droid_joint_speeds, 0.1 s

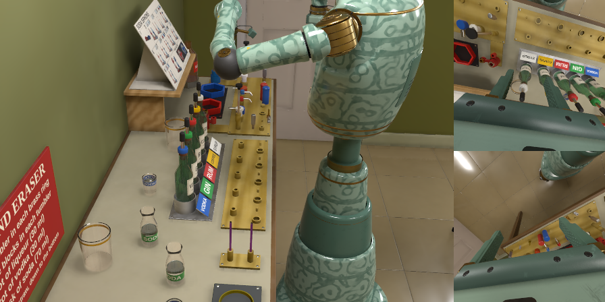R joints -6 126 -26 133 112 -49 45, 255 -418 293, -1 1 -100, -1 100 1, 110. L joints 70 23 -66 101 124 -137 142, 430 88 318, 1 0 -100, -34 94 -1, 60. Torso joints 521. Base. Camera -300 1708 1011, 36 -79 -50, -91 -41 1

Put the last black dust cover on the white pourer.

[0.00, 0.00, -0.01, 0.00, 0.00, 0.00, 0.00, 0.00, 0.09, 0.03, -0.14, 0.24, 0.10, 0.08, 0.23, 0.46, 0.000, 0.000, 0.000, 0.00]
